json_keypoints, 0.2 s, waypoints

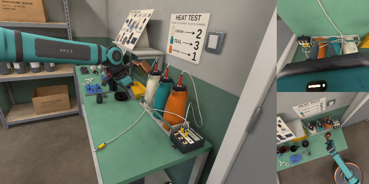R 790 -172 202, 33 -28 -90, 36 92 -16, 29. Camera 284 -610 552, 71 56 -43, 64 -77 5
{"arm": {"points": [749.7, -137.8, 309.7, 780.9, -194.2, 205.6, 798.2, -149.5, 197.9]}}

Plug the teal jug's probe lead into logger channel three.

{"arm": {"points": [716.3, -148.0, 292.6, 729.1, -194.4, 180.0, 741.2, -147.9, 172.7]}}
